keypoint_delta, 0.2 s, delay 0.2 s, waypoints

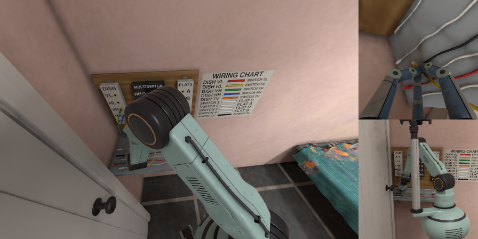R -282 659 388, -41 72 55, 36 69 -63, 0, tips 0 -2 143, 9 2 146, -9 3 146. Base. Head -25 43. Camera 1544, 0 69 73, 100 0 0

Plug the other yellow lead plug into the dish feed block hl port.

R529433443487482517506529461t500522483i465483468m535482467 B500500500
